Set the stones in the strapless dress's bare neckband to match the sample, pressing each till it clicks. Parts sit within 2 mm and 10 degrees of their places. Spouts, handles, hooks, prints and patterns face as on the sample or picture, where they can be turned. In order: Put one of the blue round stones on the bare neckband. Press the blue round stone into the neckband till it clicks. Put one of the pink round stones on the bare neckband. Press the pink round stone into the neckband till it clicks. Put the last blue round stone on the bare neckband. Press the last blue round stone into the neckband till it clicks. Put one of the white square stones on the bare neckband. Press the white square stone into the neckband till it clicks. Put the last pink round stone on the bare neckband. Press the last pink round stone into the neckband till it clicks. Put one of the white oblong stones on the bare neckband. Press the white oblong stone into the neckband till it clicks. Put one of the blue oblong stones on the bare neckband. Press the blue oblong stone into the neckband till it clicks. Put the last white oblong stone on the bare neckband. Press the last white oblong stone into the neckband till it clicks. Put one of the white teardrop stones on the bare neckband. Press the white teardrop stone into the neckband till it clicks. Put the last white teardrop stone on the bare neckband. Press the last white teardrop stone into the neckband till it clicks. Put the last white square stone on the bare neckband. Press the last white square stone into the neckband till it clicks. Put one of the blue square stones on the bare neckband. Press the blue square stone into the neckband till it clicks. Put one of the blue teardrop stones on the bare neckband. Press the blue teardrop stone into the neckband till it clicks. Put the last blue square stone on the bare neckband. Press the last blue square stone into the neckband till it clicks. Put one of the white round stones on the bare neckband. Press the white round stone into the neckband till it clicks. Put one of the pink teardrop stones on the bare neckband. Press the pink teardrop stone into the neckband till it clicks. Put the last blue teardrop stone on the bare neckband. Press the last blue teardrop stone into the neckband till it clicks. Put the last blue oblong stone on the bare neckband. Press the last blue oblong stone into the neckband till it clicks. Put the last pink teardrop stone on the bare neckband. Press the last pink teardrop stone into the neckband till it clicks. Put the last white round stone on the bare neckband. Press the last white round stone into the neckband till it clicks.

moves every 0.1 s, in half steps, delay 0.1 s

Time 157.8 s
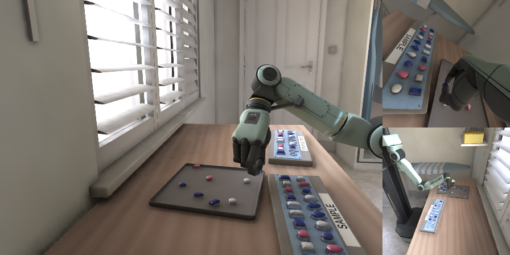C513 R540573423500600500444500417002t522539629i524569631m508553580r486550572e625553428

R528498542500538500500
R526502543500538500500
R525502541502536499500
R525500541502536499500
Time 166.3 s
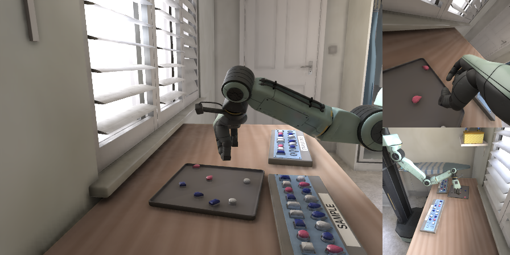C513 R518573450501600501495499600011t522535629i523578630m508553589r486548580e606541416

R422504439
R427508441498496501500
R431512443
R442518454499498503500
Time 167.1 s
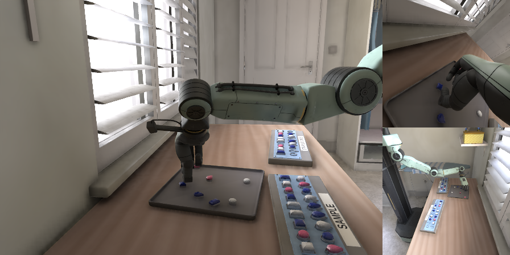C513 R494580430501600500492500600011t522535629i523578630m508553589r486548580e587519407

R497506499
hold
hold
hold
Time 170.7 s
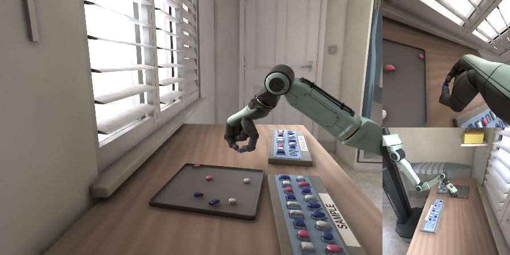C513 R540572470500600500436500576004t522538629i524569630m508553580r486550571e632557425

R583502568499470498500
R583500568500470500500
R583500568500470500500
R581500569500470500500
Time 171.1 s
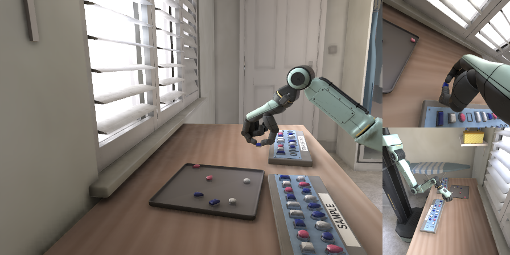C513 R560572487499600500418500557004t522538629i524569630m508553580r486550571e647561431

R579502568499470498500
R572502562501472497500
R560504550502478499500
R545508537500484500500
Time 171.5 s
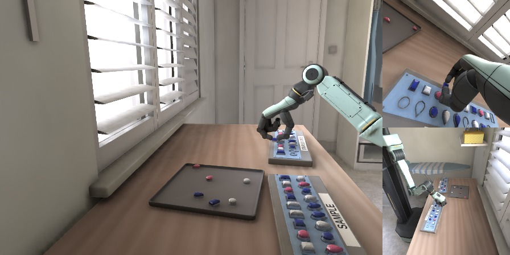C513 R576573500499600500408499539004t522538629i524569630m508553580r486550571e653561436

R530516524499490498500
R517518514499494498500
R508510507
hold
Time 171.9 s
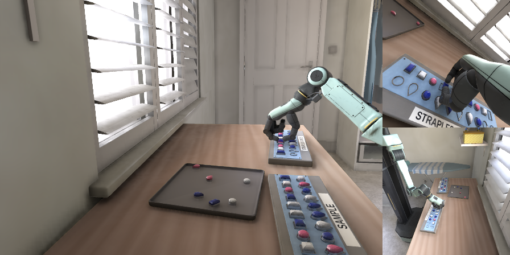C513 R581576504500600500406500533004t522538629i524569630m508553580r486550571e655561438

hold
R499500498
R499504498t500502499i500498499
R499512498500496500500t500501500i500499500
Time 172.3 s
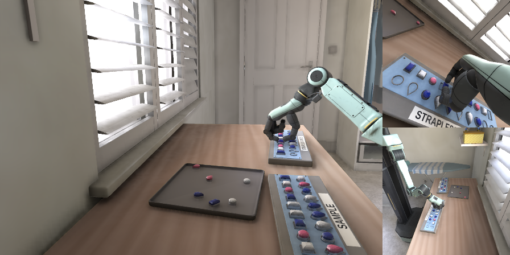C513 R581576504500600500406500534004t522538629i524569630m508553580r486550571e655561438

R499514498500494500500t500499500i500501500
hold
R500496500t500498500i500502500
R500486500t500498500i500502500
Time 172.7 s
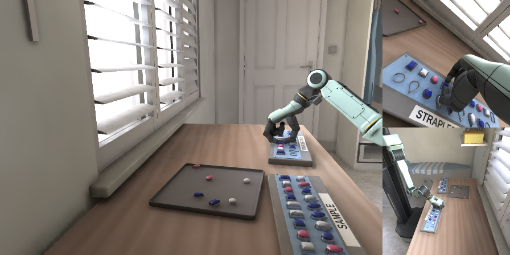C513 R581578503500600500405500531005t522537628i524569630m508553580r486550571e655561437

R501482502t500499500i499504500m500500503r500499502
Rt500501500m500500506r500498505
Rt500502500m500500507r500499506
Rt500502500i500501500m499500506r500499505
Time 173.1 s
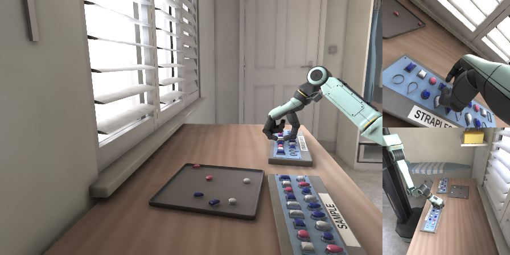C513 R581575504500600500405500531007t522537629i524574630m508552585r486549576e654561438

Rm499500503r500500503
R496500500t500501500m500500502r500500502
R482502504
R476510506m500500501r500500501
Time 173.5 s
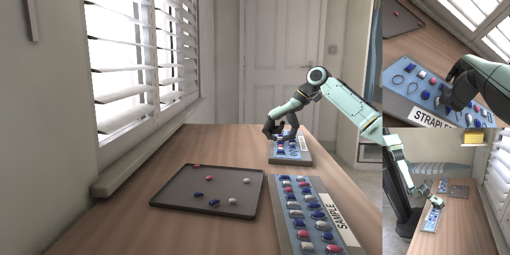C513 R579576504500600500405500531006t522538628i524574631m508552589r486549579e653560439

R486526504m500500501
R500536500
R505548498
R505552498
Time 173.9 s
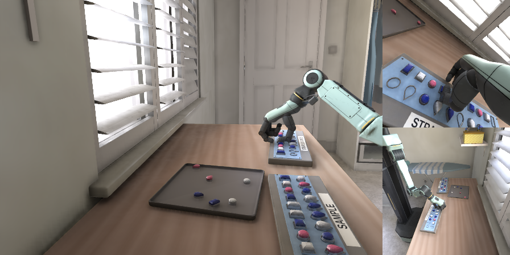C513 R578578504500600500405500531003t522541623i524574631m508552589r486549580e653560439

R502550499t500496507
Rt501494510
Rt501493512
Rt501491513
R498534501t500486514i499504500
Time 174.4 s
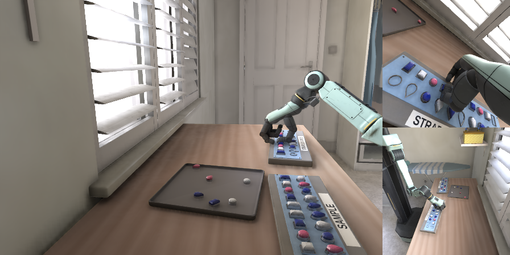C513 R578579504500600501405500531001t522543621i524574631m508552589r486549580e654561438

R498508501t500483515
R498486495t500481515
R495480485500502500500t500482511i500501500
R491480469501504502500t500485506
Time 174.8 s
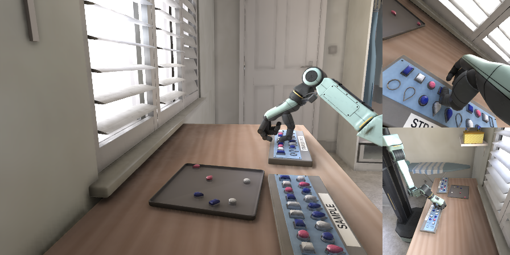C513 R577575504501600500405501531012t522533633i523578631m508552589r486549580e652560440

R480486450501504502500t501492502
R465490437501506502500t500507495
R454496422500508500500t500511493
R449498411500510500500t500510493
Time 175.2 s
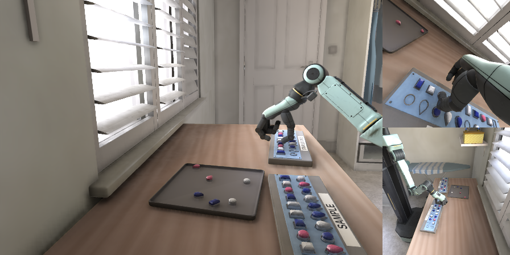C513 R570573490500600500407500536016t522530633i523578631m508552589r486549580e652562433

R449500407498510501500
R449500407498510501500
R449500407500510500500
R449502407500510500500
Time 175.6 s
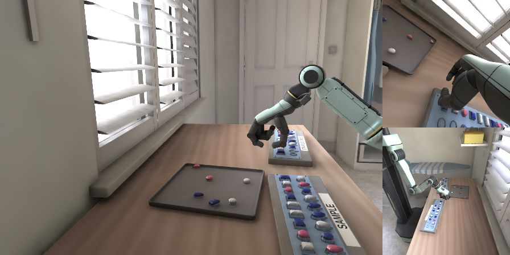C513 R560572472501600500410500543012t522534629i523578631m508552589r486549580e651562427

R447502407498510501500
R447500407498510501500
R449500407501510502500
R450500408501510502500
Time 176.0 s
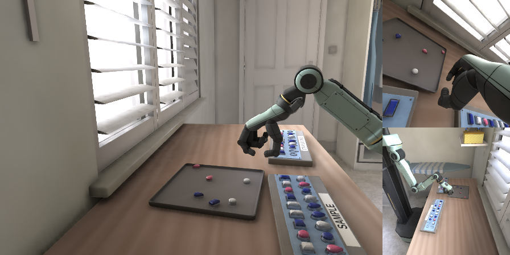C513 R547573448500600501414500551012t522534629i523578631m508552589r486549580e646562420

R448500409498508501500
R447502407498508501500
R447504407500510500500
R450506408500510500500
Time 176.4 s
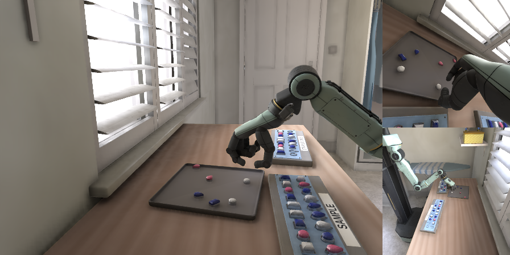C513 R537573430500600500417500556012t522534629i523578631m508552589r486549580e639560415

R452510412498510501500
R455514419498508501500
R463520433498506501500
R473524449498504501500
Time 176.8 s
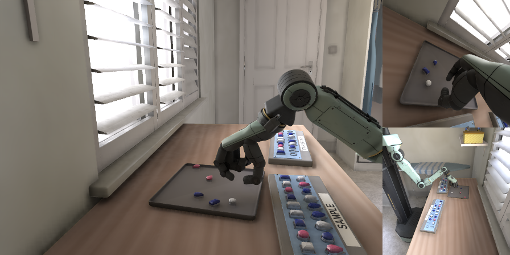C513 R527576412501600500422500562012t522534629i523578631m508552589r486549580e630556408

R483530466500504500500
R489526481
R494514492
hold
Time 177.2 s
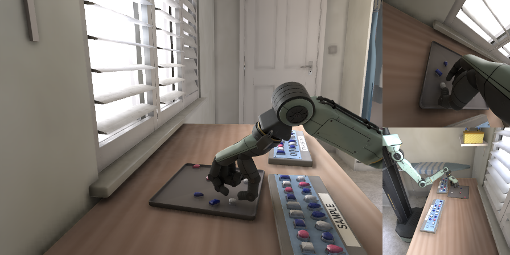C513 R523581405501600500423500564012t522534629i523578631m508552589r486549580e627555404

hold
R498506501501508502500t500497500i500499500
R496512500501514502500t500501500i501495500
R497512497500510500500
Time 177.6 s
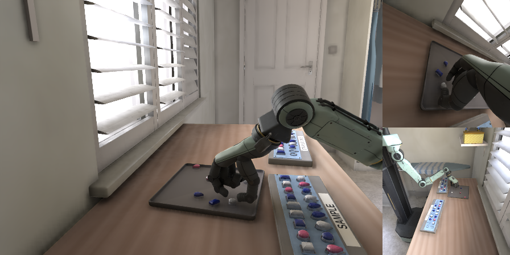C513 R523582405500600500426500567013t522533629i523578631m508552589r486549580e627555404

R497508499t500504500i501495500
R500504500t500504500i500495500
Rt500504500i500495500
Rt500503500i500495500
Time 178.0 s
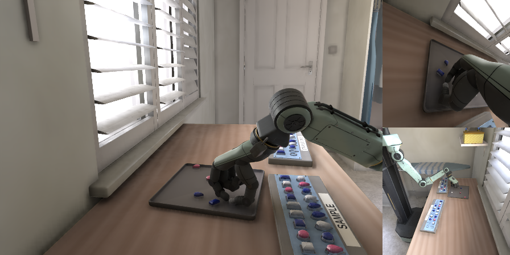C513 R522584405500600500428500569005t523537629i524571631m508552589r486549580e627554403

Rt500503500i501495500
Rt500500499i500498499m500500499
Rt500501498i501498498m500500496r500500497
hold
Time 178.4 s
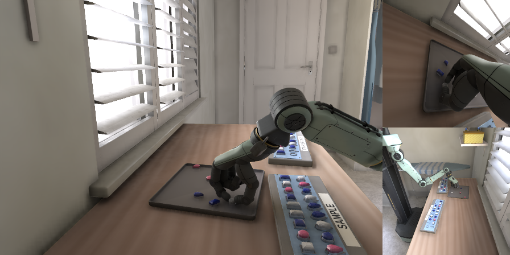C513 R522583405500600500428500569003t522538629i524568631m508552589r486549579e627554403

R500500500t500504499i500496499m500500496r500500496
R500494500i500496499m500500496r500500497
R500488500m500500496r500500497
R500482500m500500497r500500497
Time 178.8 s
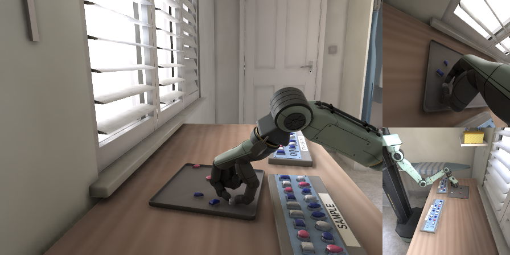C513 R522583405500600500428500569003t522538629i524568631m508552583r486549575e627554403

R501480502
R506474508m500501498r500501498
R515466519
R528468533500498500500
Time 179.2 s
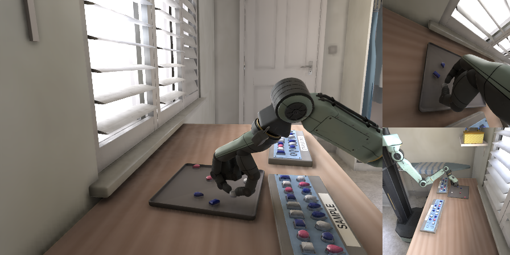C513 R523578406500600500428500569004t522538629i524568631m508553581r486549572e626554403

R539476544500496500500
R552486558499496498500
R560492570499496498500
R562496573500494500500
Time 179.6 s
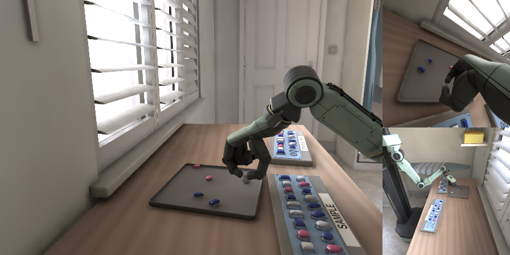C513 R533573417500600500426500567004t522538629i524568631m508553580r486550572e632557408

R562500573500494500500
R563500572500496500500
R563500572502496499500
R563500572502496499500
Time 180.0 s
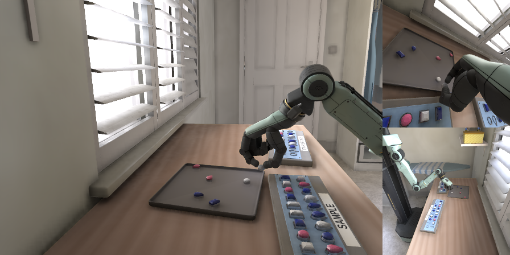C513 R549573435499600500423500564004t522538629i524568631m508553580r486550572e647562415

R562500573499494498500
R562500573499494498500
R564500574502496499500
R563502572502496499500
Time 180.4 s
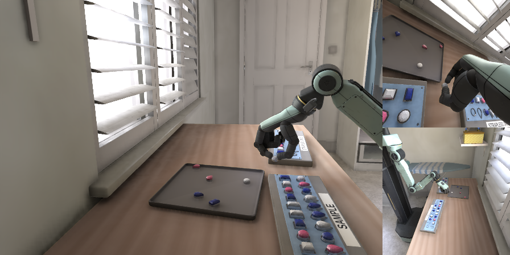C513 R563573451500600500420500560004t522538629i524568631m508553580r486550572e657564417

R563502572502496499500
R561500571502496499500
R556500567500496500500
R547502556500496500500
